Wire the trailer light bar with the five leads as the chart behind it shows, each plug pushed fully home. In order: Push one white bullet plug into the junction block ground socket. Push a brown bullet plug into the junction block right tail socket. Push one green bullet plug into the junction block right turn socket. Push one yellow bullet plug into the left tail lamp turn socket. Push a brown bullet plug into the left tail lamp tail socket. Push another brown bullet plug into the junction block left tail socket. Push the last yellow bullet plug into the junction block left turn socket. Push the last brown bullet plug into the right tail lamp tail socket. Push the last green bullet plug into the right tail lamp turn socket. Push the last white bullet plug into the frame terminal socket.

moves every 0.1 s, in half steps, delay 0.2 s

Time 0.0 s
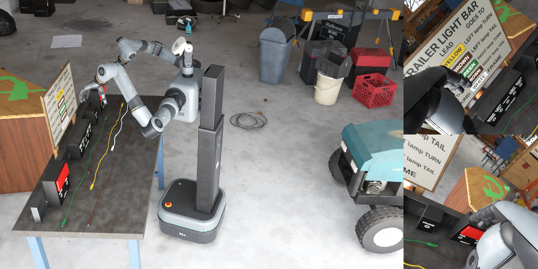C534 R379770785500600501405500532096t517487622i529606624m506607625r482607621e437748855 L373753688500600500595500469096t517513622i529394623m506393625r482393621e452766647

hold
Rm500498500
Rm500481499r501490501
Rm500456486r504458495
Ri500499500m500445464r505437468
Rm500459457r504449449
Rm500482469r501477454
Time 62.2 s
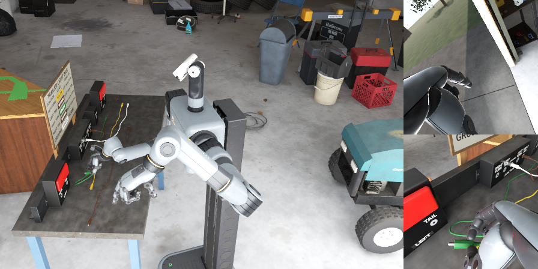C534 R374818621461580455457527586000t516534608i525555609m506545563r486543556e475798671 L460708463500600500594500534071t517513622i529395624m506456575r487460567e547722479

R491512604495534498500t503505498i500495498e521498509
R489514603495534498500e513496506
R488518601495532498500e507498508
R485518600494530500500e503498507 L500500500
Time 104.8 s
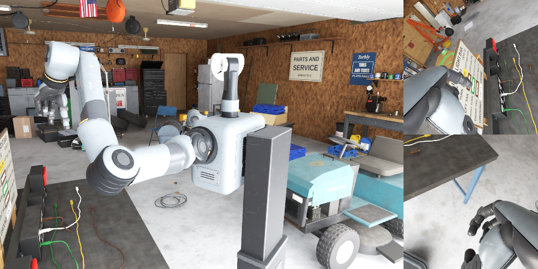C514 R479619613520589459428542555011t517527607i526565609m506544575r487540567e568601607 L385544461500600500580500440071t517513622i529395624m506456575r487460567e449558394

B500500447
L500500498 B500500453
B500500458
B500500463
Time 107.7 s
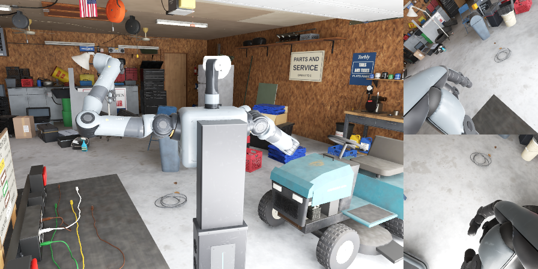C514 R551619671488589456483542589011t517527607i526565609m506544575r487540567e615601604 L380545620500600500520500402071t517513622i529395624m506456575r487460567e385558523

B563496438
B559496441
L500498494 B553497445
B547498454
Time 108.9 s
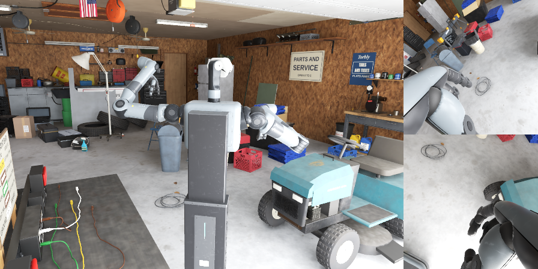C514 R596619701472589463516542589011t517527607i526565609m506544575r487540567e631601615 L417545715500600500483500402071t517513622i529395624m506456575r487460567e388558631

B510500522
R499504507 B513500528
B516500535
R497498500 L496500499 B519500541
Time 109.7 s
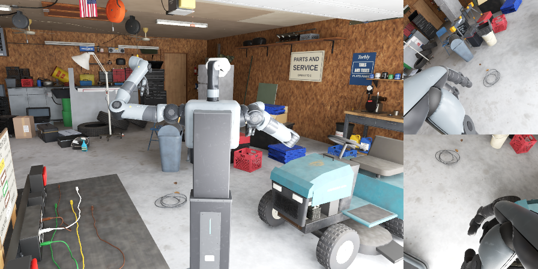C514 R579619724479589460502542591011t517527607i526565609m506544575r487540567e628601643 L400544710500600500499500400071t517513622i529395624m506456575r487460567e385559624

L497502500 B530502568
B532502574
L497500499 B534503578
B536503580
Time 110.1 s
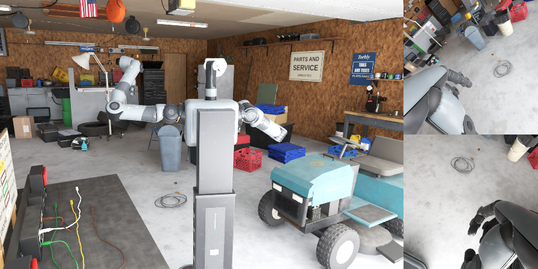C514 R556619747486589456485542590011t517527607i526565609m506544575r487540567e620601674 L383544700500600500517500401071t517513622i529395624m506456575r487460567e383559613

L497500499 B537503582
R496500502 B538504582
B539504585
B539504586
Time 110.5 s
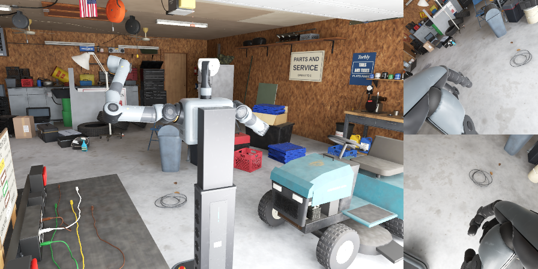C514 R521619769497589454465542584011t517527607i526565609m506544575r487540567e600601712 L363544683500600500539500408071t517513622i529395624m506456575r487460567e384559599

B540504585
B541505586
B541505586
B541505584
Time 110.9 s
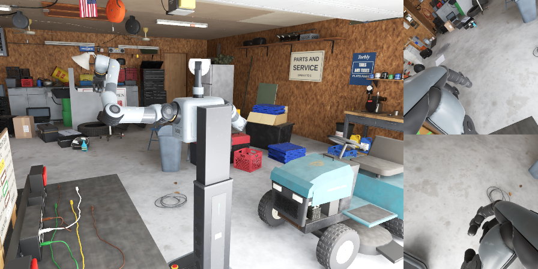C514 R477619783509589455445542572011t517527607i526565609m506544575r487540567e569601748 L347544659500600500561500421071t517513622i529395624m506456575r487460567e389559584

B541504581
B540504580
B539504580
B538504579
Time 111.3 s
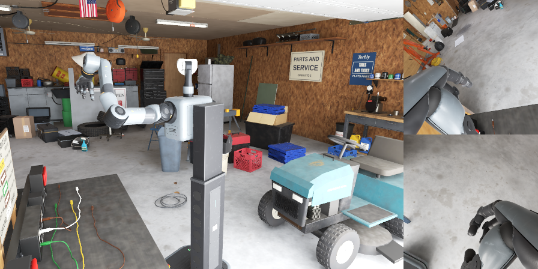C514 R431619785520589459428542555011t517527607i526565609m506544575r487540567e528601776 L337544632500600500580500440071t517513622i529395624m506456575r487460567e397559570

B538504576
B536504574
B535504571
R503498499 B533504567
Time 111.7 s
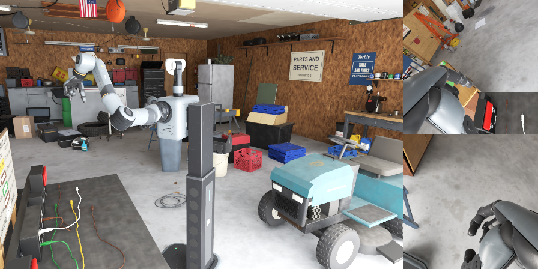C514 R387619776530589465417542536011t517527607i526565609m506544575r487540567e483601791 L334544605500600500592500461071t517513622i529395624m506456575r487460567e408559559

B532503562
B530503558
R503500500 L502500501 B527503554
B525503550
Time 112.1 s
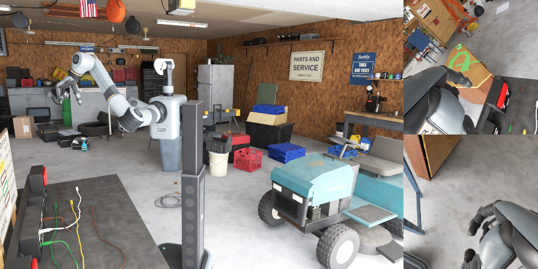C514 R353619760536589472411542517011t517527607i526565609m506544575r487540567e442601796 L337544582500600500598500482071t517513622i529395624m506456575r487460567e420559553

B523502543
B521502537
B518502532
B516502528
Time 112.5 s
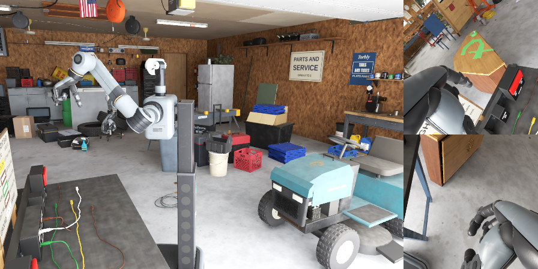C514 R330619743541589478409542502011t517527607i526565609m506544575r487540567e411601792 L343545564500600500600500498071t517513622i529395624m506456575r487460567e430559549

L501498502 B513501523
R502498503 B510501518
L501500502 B507501514
B505501510
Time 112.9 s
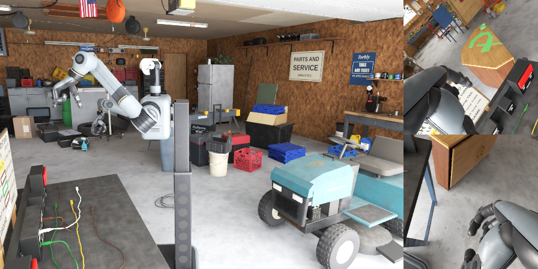C514 R317619732542589482409542494011t517527607i526565609m506544575r487540567e392601788 L347544556500600500600500507071t517513622i529395624m506456575r487460567e435559548

L501498502
hold
hold
hold
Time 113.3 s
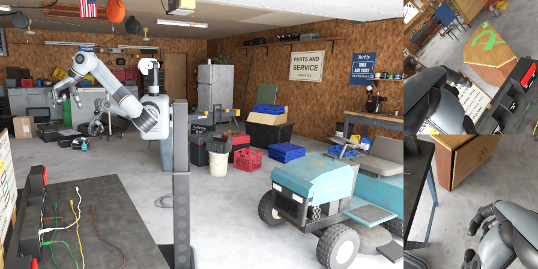C514 R314619730543589483410542492011t517527607i526565609m506544575r487540567e387601787 L347544554500600500600500509071t517513622i529395624m506456575r487460567e436559548

hold
hold
hold
hold
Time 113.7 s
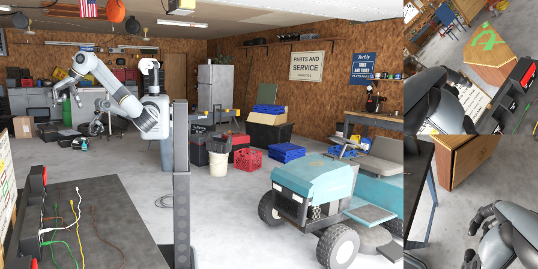C514 R315619730543589483410542492011t517527607i526565609m506544575r487540567e387601787 L348544554500600500600500510071t517513622i529395624m506456575r487460567e436558548

hold
B500500500
E510500
E532500
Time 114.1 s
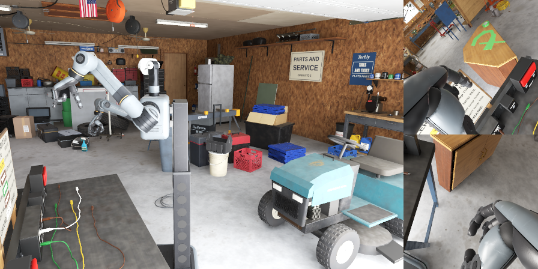C514 R314619730543589483410542492011t517527607i526565609m506544575r487540567e386601787 L348544553500600500600500510071t517513622i529395624m506456575r487460567e437558548

E563500
E594500
E621500
E641500
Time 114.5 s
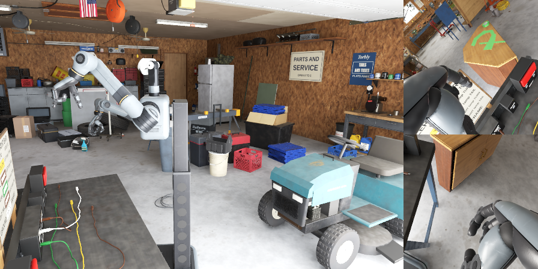C514 R314619730543589483410542492011t517527607i526565609m506544575r487540567e386601787 L348544553500600500600500510071t517513622i529395624m506456575r487460567e437558548

E654500
E657500
E650500
E635500
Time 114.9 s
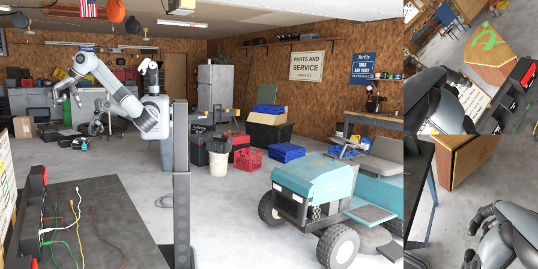C514 R314619730543589483410542492011t517527607i526565609m506544575r487540567e387601787 L348544554500600500600500510071t517513622i529395624m506456575r487460567e437558548

E611500
E581500
E548500
hold
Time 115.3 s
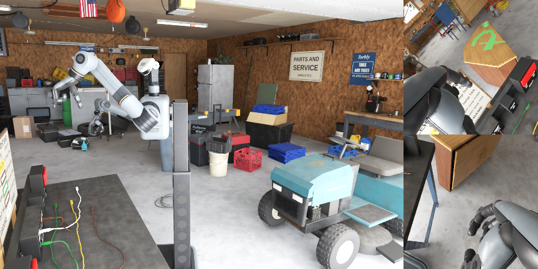C514 R314619730543589483410542492011t517527607i526565609m506544575r487540567e387601787 L348544553500600500600500510071t517513622i529395624m506456575r487460567e437558548

hold
hold
hold
hold
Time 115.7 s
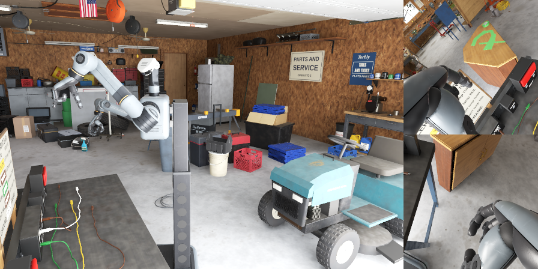C514 R314619730543589483410542492011t517527607i526565609m506544575r487540567e387601787 L348544553500600500600500510071t517513622i529395624m506456575r487460567e437558548

hold
L504526502503496500500t500497501i499508502
L505554503506494500500t500492502i499513502
L508578503508492501500t500488501i499515498
L511592503511488501500t500490501i499511495
L514598504513488499500t500490498i499510489e546566515
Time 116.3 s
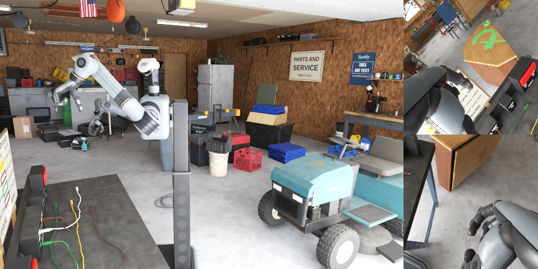C514 R314619730543589483410542492011t517527607i526565609m506544575r487540567e387601787 L349550554500600502599500512064t517510623i528402625m506456575r487460567e439563548

L514600506513488499500t500489491i499512486
L512600508511488501500t500488486i499511490
L511598506511488501500t500489486i499510495
L512600505511488501500t500490492i499509499
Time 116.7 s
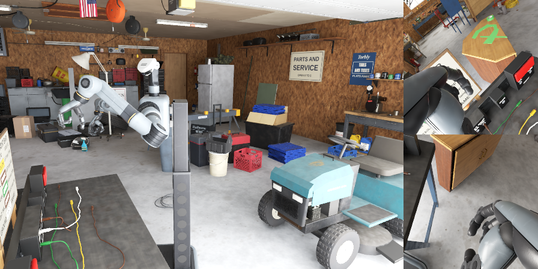C514 R314619729543589483410542492011t517527607i526565609m506544575r487540567e386601787 L351571555499599511598499521040t517494621i527420614m506456575r487460567e448577551

L512600505511488501500t500490497i499506500e549542537
L512600505511490501500t500490499i500505500e547536538
L512600505511490501500t500499499i500502499m500500499e544534541
L512598508511488501500t501495498i500508496m500500497r500500498
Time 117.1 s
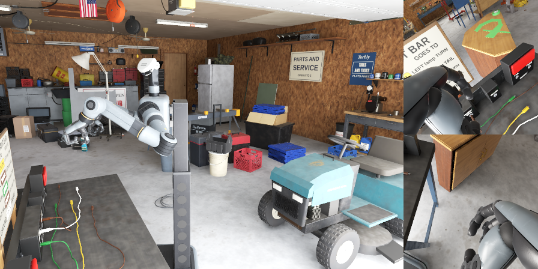C514 R314619730543589483410542492011t517527607i526565609m506544575r487540567e386601787 L354593557497598519596497529020t517481608i526432609m506456575r487460567e458589559

L512598508511488501500t500501500i500501500m500501500r500499500
L512600505511488501500t500498500i500499501m500500501
L511600503508488501500t500499500i500500501m500500501
L512600505508490501500t501491498i500508497m500500497r500500497
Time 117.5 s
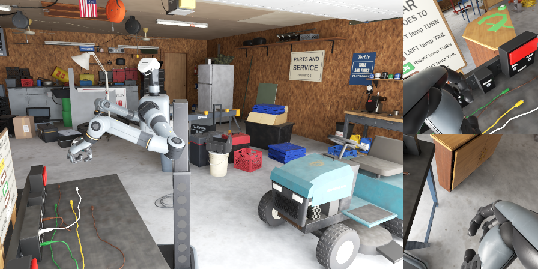C514 R314619730543589483410542492011t517527607i526565609m506544575r487540567e387601787 L356615559495596527593495537012t518475607i525438607m506456574r487460566e467596568

L512600505510490502500t500499500i500499500m500501500r500501500
L512600505511488501500t499500501m500500501
L514600506510488499500
L511600506508490501500i500498501
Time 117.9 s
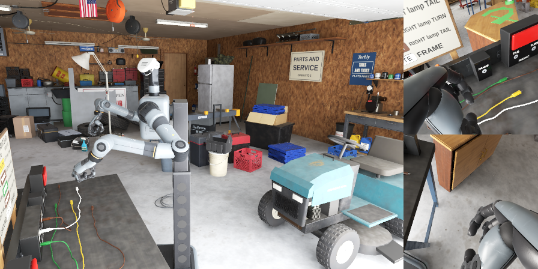C514 R314619730543589483410542492011t517527607i526565609m506544575r487540567e387601787 L359637560492594534590492544006t518470606i525440607m506457573r487460565e472602576

L509598508508490501500
L505590512508492501500
L502578514506492500500
L498566515503494500500
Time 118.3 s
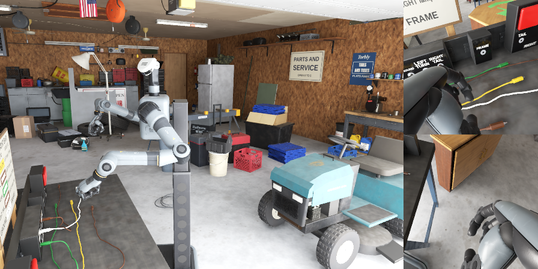C514 R314619730543589483410542492011t517527607i526565609m506544575r487540567e387601787 L361659562489591540586489550011t517473608i526435609m506456575r487460567e473608584

L496552514503496500500
L497530508
hold
hold
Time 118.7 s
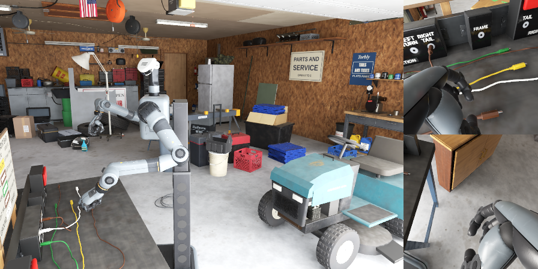C514 R314619730543589483410542492011t517527607i526565609m506544575r487540567e387601787 L361674565487589543584487553011t517473608i526435609m506456575r487460567e471613589

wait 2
L501500501
L500504503500498500500
L500506506500494500500
L498506507500494500500
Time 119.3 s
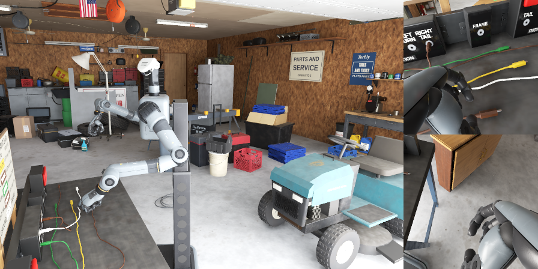C514 R314619730543589483410542492011t517527607i526565609m506544575r487540567e387601787 L361675565487589543584487553011t517473608i526435609m506456575r487460567e471614589

L497506508500496500500
L497508508500494500500
L500508508500494500500
L500508508500494500500
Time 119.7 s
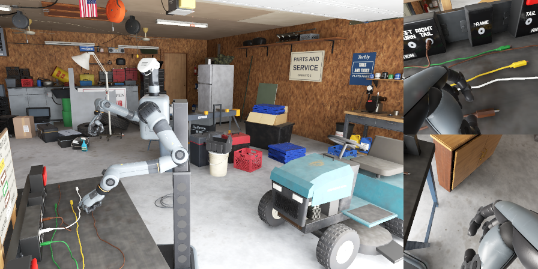C514 R314619730543589483410542492011t517527607i526565609m506544575r487540567e387601787 L360677567485589543582487556011t517473608i526435609m506456575r487460567e470616592

L498508507500494500500
L497508508500496500500
L498508507500496500500
L498508504
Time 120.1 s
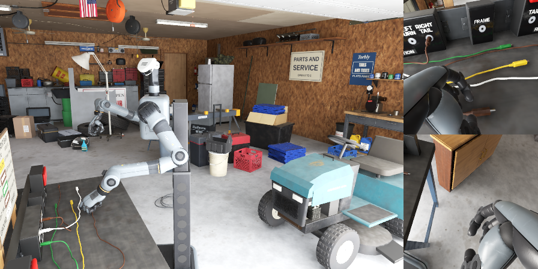C514 R314619730543589483410542492011t517527607i526565609m506544575r487540567e387601787 L360679569483589542579487560011t517473608i526435609m506456575r487460567e470618595

L500510503
L500512500
L500512500
L500512500
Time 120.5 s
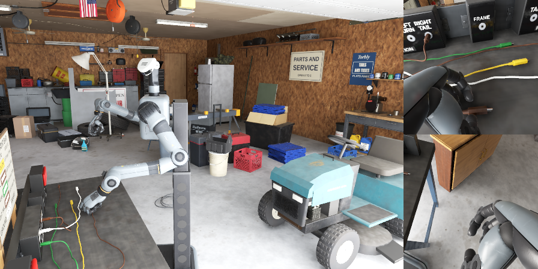C514 R314619730543589483410542492011t517527607i526565609m506544575r487540567e387601787 L360680570482589542578487561011t517473608i526435609m506456575r487460567e470619597

L500500500r500499500
L503498500i500499501
hold
hold
